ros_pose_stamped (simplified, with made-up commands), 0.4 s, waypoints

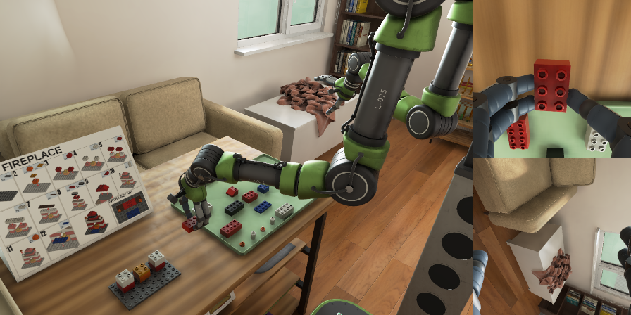R 538 -410 269, 84 -23 -50, 51 -4 86, 126, tips 0 -75 146, 12 74 147, -12 74 147. L 480 342 74, -2 0 -100, 100 -6 -2, 25, tips 0 21 144, 12 -22 146, -12 -21 146. Base. Camera -146 858 751, 58 -64 -50, -72 -69 4
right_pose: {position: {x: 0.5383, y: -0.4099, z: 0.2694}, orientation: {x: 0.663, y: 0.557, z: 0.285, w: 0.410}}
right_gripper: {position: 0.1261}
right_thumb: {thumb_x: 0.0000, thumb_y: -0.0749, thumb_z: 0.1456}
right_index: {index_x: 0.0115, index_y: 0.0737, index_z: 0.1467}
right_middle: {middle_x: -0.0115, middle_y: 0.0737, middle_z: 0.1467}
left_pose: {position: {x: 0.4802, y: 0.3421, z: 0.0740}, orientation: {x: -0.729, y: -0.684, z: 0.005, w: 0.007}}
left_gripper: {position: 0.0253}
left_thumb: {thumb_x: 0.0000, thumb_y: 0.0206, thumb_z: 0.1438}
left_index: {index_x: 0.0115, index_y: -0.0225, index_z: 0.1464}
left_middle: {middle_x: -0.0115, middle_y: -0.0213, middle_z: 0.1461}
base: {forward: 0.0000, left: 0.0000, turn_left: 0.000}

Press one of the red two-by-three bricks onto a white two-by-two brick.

right_pose: {position: {x: 0.5383, y: -0.4099, z: 0.2694}, orientation: {x: 0.664, y: 0.557, z: 0.285, w: 0.410}}
right_thumb: {thumb_x: 0.0000, thumb_y: -0.0748, thumb_z: 0.1456}
right_index: {index_x: 0.0115, index_y: 0.0736, index_z: 0.1468}
right_middle: {middle_x: -0.0115, middle_y: 0.0736, middle_z: 0.1468}
left_pose: {position: {x: 0.4698, y: 0.4436, z: 0.0883}, orientation: {x: -0.721, y: -0.692, z: 0.008, w: 0.020}}
left_gripper: {position: 0.0106}
left_thumb: {thumb_x: 0.0000, thumb_y: -0.0013, thumb_z: 0.1346}
left_index: {index_x: 0.0115, index_y: -0.0005, index_z: 0.1384}
left_middle: {middle_x: -0.0115, middle_y: -0.0003, middle_z: 0.1381}
base: {forward: 0.0001, left: -0.0001, turn_left: 0.000}
